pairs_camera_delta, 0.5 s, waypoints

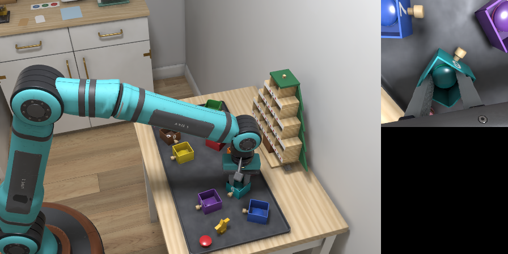R 153 182 1296, 0 74 68, -100 1 -1, 34. Camera 1050, -1 -73 -68

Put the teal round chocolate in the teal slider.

position x=+0 y=+0 z=+0 rotation rx=+0.1 ry=+12.7 rz=+11.7 grip=+15
